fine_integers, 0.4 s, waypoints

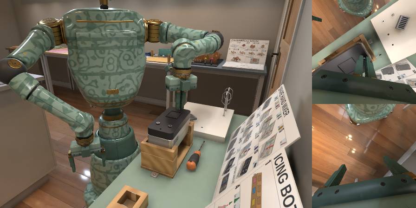R 387 -140 717, 0 0 -100, 0 100 0, 110. L 453 231 975, -1 -1 -100, -4 100 -1, 8. Base. Camera 1118 -67 1283, -88 27 -38, 29 96 0
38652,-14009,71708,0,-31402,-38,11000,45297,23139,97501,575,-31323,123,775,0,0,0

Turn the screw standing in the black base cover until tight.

38624,-13944,71631,9,-31406,-41,11000,45275,23219,97548,-13116,-28507,182,0,-18,-2,-1
